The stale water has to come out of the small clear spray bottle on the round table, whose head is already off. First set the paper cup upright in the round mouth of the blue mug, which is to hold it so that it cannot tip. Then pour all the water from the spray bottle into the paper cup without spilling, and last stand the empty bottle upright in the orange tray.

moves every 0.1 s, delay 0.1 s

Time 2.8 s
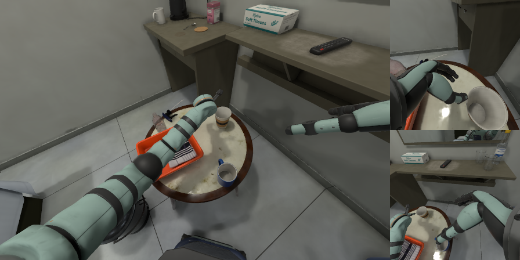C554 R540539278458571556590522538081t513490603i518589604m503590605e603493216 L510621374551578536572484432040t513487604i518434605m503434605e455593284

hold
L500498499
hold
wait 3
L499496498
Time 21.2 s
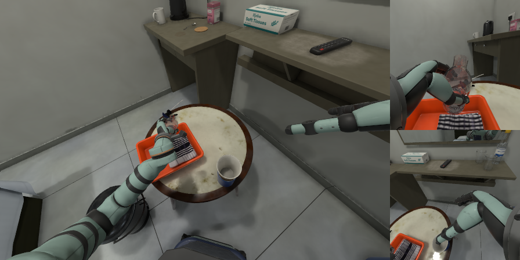C554 R540539279458571556590522538081t513490603i518589604m503590605e604493216 L467613339528571565565536433052t513494605i518429605m503428605e414614249

L530500470500515511500e496499498
L530500470499515511500e498499500
L531500470499515511500e500499502
L530499470500515511500e501499503
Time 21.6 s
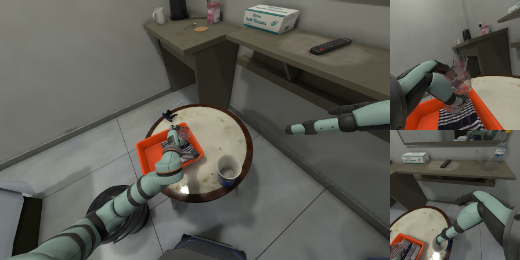C554 R540539279458572556590522538081t513490603i518589604m503590605e604493217 L480614325529576558541545421052t513494605i518429605m503428605e414614249

L530499470500515511500e503500504
L529500471499514510500e506500505
L526500474499513509500e507500506
L522500478499511508500e507500505
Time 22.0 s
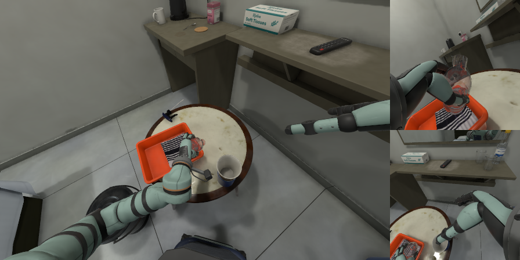C554 R540539279458571556590522538081t513490603i518589604m503590605e603493217 L492614313528581552517549415052t513494605i518429605m503428605e416615250

L517499483500508506500e506501504
L510498489500505504500
L504499495
L501499499500501500500
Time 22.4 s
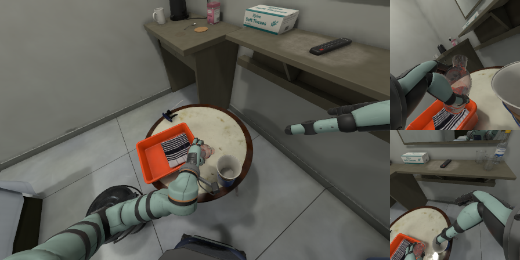C554 R540539279458572556590522538081t513490603i518589604m503590605e603493217 L497615308526583550507550414052t513494605i518429605m503428605e418615251

Lt501464492m500513498
hold
L500498498501500502500
L502498498503499506500
